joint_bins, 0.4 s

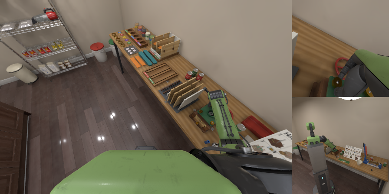R joints 9 36 81 -80 72, 466 -507 130, 0 0 -100, 26 -97 0, 11, tips 13 29 124, 15 65 125, 7 45 69, -10 41 62. Torso joints 922. Base. Head 0 58. Camera 117 -1 803, 53 0 -85, 0 -100 0

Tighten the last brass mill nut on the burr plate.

127 128 129 128 128 19 115 133 128 140 123 128 128 128 128 128 128 128 128 128 128 128 128 128
